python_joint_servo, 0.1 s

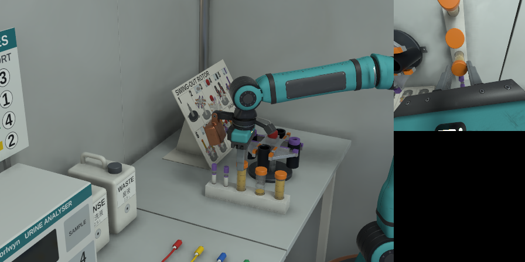R joints -38 -11 110 0 81 23, 443 299 967, 0 0 -100, -26 97 0, 34. Camera -252 1646 1730, 49 -77 -40, -84 -54 1
arm.servo_j([-0.664, -0.186, 1.912, 0.001, 1.413, 0.404])
arm.gripper.move(0.034)

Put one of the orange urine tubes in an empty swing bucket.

arm.servo_j([-0.664, -0.190, 1.858, 0.001, 1.472, 0.404])
arm.gripper.move(0.026)
